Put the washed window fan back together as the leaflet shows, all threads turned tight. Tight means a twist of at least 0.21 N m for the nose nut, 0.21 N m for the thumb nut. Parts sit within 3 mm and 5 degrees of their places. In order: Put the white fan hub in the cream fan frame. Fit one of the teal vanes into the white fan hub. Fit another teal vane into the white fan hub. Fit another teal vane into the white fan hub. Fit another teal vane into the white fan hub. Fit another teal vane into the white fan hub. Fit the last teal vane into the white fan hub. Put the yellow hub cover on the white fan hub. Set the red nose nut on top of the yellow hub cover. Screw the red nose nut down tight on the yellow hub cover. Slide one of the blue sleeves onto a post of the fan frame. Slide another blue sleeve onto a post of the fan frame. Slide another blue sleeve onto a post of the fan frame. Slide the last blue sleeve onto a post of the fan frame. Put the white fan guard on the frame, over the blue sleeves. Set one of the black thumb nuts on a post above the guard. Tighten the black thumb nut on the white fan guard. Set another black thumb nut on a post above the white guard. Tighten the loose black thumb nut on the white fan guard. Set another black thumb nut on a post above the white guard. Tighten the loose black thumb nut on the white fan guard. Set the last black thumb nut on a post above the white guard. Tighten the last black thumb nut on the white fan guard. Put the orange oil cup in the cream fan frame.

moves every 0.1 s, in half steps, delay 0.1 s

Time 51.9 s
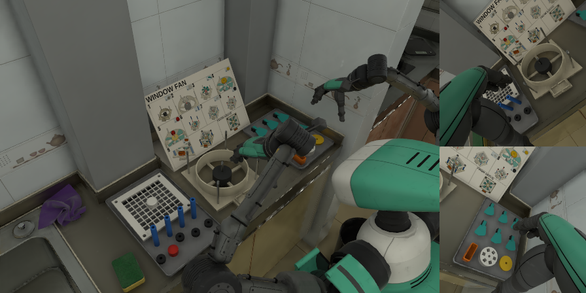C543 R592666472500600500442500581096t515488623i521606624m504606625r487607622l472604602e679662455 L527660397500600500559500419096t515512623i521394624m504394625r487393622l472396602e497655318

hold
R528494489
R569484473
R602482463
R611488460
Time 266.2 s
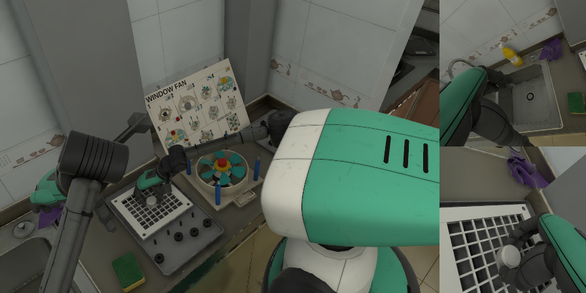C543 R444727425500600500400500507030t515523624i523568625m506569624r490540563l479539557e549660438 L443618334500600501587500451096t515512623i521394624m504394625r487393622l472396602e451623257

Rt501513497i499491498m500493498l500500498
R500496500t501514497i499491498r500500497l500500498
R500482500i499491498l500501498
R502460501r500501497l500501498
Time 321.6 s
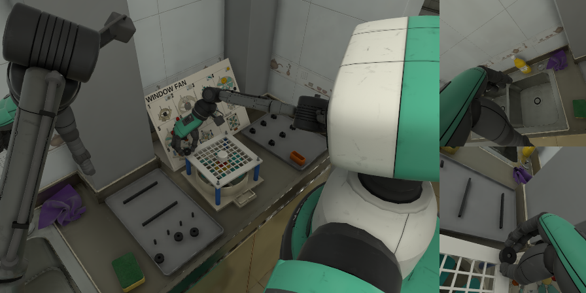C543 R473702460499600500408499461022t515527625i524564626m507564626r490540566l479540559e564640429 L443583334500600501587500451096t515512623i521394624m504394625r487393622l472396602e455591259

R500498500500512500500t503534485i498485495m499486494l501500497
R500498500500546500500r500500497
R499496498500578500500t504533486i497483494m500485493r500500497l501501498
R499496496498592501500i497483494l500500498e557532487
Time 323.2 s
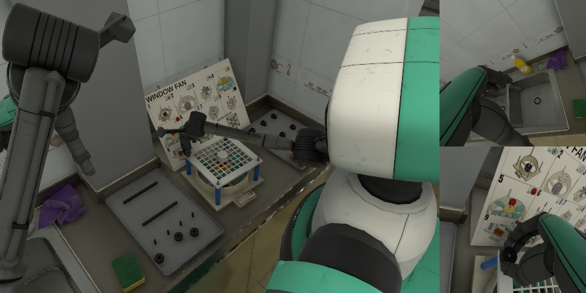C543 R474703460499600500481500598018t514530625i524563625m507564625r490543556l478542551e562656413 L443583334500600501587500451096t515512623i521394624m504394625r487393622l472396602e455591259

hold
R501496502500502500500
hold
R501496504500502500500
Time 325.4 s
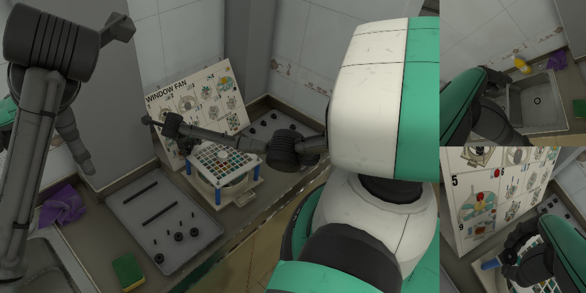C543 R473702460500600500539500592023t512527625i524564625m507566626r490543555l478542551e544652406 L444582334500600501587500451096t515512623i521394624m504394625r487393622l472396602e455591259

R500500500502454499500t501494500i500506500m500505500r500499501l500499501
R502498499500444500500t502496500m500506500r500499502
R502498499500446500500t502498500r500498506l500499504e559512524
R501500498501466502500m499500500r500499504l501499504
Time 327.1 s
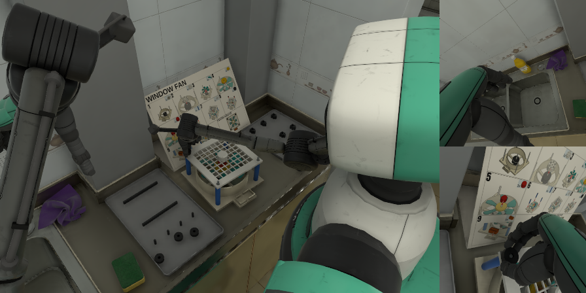C543 R473703460500600500498500600019t515530625i524563625m506565626r490540563l479539556e557656410 L443583334500600501587500451096t515512623i521394624m504394625r487393622l472396602e455591259

R502498501500522500500t503531487i498486495m499483493r500500497
R502500501500530500500t503533486r500500497l500500498
R502500501500534500500r500500497l500500498
R502500501500534500500t505533486m499482492l500500498
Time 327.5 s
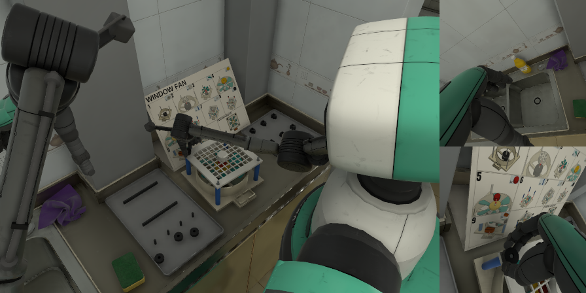C543 R473703460499600500514500599018t513530624i524562625m506566626r490540560l479539554e553655409 L443583334500600501587500451096t515512623i521394624m504394625r487393622l472396602e455591259

R504500501500534500500
R504500501500532500500t508532486r499501498l500501499
R504500501498522499500
hold
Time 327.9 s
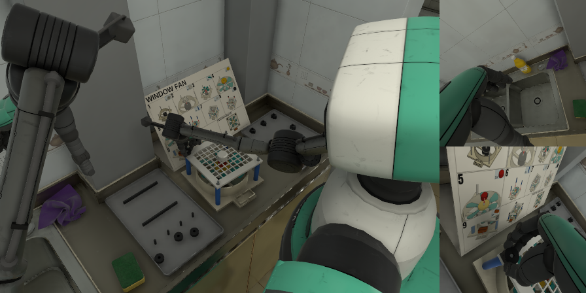C543 R473703460499600500537500593017t511531624i525562625m505565626r490541557l479540552e545652406 L443583334500600501587500451096t515512623i521394624m504394625r487393622l472396602e455591259

Rt511532486r500501499l500501499
hold
Rt508525491i497490496m500486494
Rt502509498i499496499m500495499
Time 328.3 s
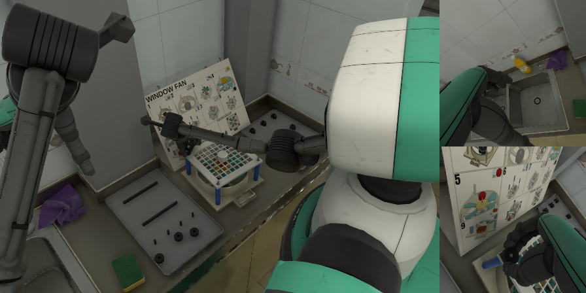C543 R473703460499600500538500593017t512531624i525562625m505565626r490542556l478541551e545652406 L443583334500600501587500451096t515512623i521394624m504394625r487393622l472396602e455591259

Rt499500500i500501500m500501500r500499501l500499501
Rt499499500m500501500
Rt500499500i500502500m500502500
Rt500499499i500502500m500503500
Rt500494499i500506500m500506500r500500501l501500501
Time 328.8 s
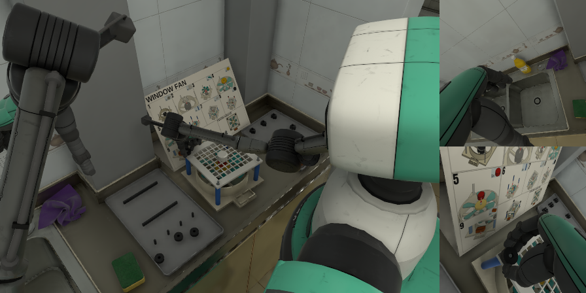C543 R473703460500600500538500592024t511527624i525565625m505568626r490541557l478540552e545652406 L443583334500600501587500451096t515512623i521394624m504394625r487393622l472396602e455591259

Rt502493499i499508500m501504499r500500504l500500503
Rt503495500i499505500m501501499r500499504l500499503
Rt503499501r500500506l501498503
Rl501498503
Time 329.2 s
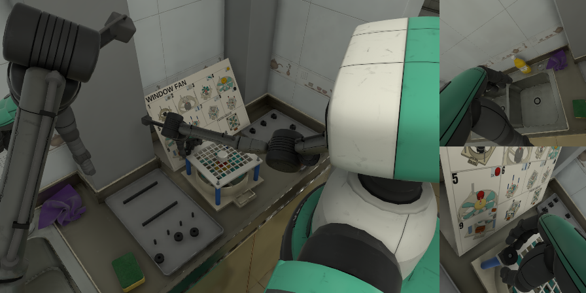C543 R473703460500600500538500592035t514521624i524571625m506571625r490540562l478539555e545652406 L443583334500600501587500451096t515512623i521394624m504394625r487393622l472396602e455591259

Rr500501503
Rt501501500r500500502l500500502
hold
Rl500500501
Rt500501500i500498500m500499500l500501502
Rt500504499i499499500l500501501
Rt500501500i500499500
R500498500500502500500t500503499m500499500
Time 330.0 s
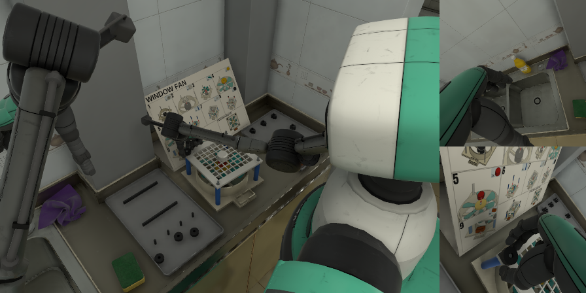C543 R473703460500600500538500593030t515525624i524570625m506570625r490540566l478539559e545652406 L443583334500600501587500451096t515512623i521394624m504394625r487393622l472396602e455591259

R500498500500496500500t500499500
R500498500502462501500
R500500500502424501500
R502500499502406499500m500501500e594520536
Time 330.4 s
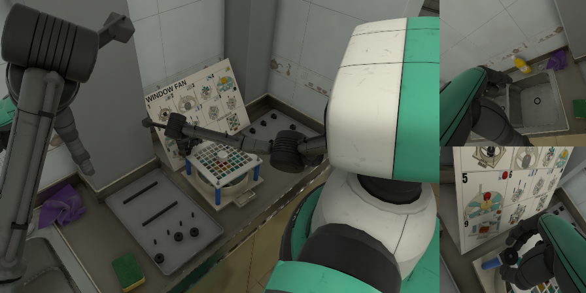C543 R473703460500600500512500599030t515524624i524570625m506569625r490540566l478539559e553656408 L443583334500600501587500451096t515512623i521394624m504394625r487393622l472396602e455591259

R502498499500408500500
R502498499501442502500
R500498500501478502500
hold
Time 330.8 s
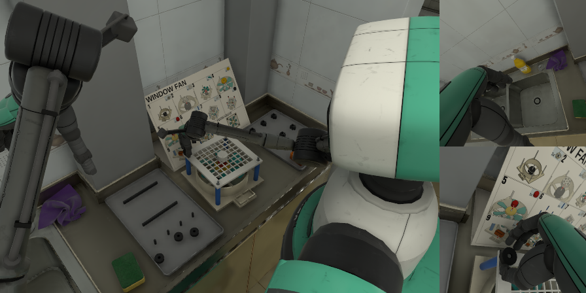C543 R473703460500600500469499595030t515524624i524570625m506570625r490540566l478539559e564656414 L444582334500600501587500451096t515512623i521394624m504394625r487393622l472396602e455591259

Rt500502500i500499500m500498500
Rt500504500i500496500m500496500
Rm500496500
Rt500503500i500496500m500496500
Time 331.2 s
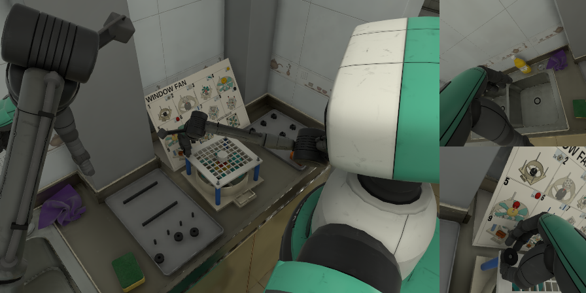C543 R473703460499600500469500595025t515527624i524567625m506567625r490540566l478539559e564656414 L443583334500600501587500451096t515512623i521394624m504394625r487393622l472396602e455591259

Rt500498500i500496500m500496500
Rm500496500
Ri500496500m500501500
Ri500496500
Ri499500500m500499500
Rt501511498i499496499m500493498r500500499
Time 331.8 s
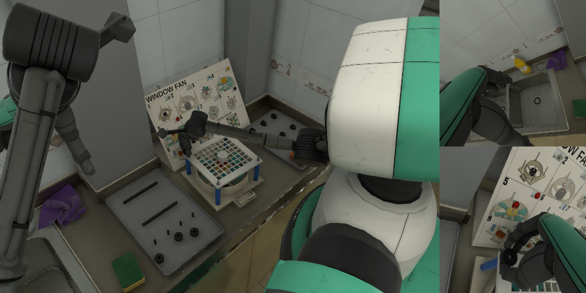C543 R473703460499600500469500595024t515525624i524562625m506566625r490540566l478539559e565656414 L443583334500600501587500451096t515512623i521394624m504394625r487393622l472396602e455591259

Rt502519495i498492497m500490496r500500497l501500497
Rt502521494i498490497m500489496
R499500498500502500500t502520494r500500497
R499500498500518500500t502521494i498490497m499489496r500500497l501501498
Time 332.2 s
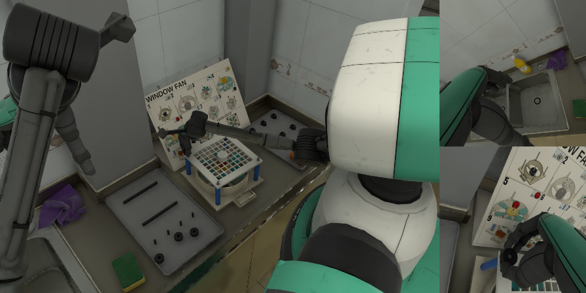C543 R473703460499600500470499595019t515528624i523562625m506564625r490540563l479539556e564656414 L443583334500600501587500451096t515512623i521394624m504394625r487393622l472396602e455591259

R500500500498536501500t502521493i499489496l501501498
R500500500498544501500t503523493i498488496m499488495r500500497l500500498
R502500499499546498500t505526490i498487495m500486493r500500497l500500498
R502500499499542498500t507529489i497487495m500484493l500500498
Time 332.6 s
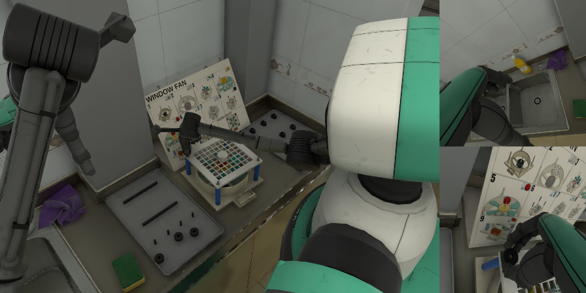C543 R473702460499600500498500600018t511529624i524561625m506564625r490540559l479540554e557656410 L443583334500600501587500451096t515512623i521394624m504394625r487393622l472396602e455591259

R502500499499538498500t509528489r500501498l500501498
R504500499500534500500m498483492
R504500499500534500500t511528489r499501499l500501499
R504502499499534498500
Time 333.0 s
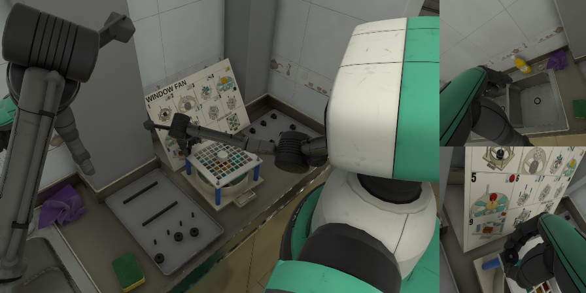C543 R473702460499600500523500597018t510529623i524561625m506565625r490541557l479541552e549655407 L443583334500600501587500451096t515512623i521394624m504394625r487393622l472396602e455591259

R504500499499532498500t512528489r500501499l500501499
R504500499499522498500
hold
Rt513528489r499501499
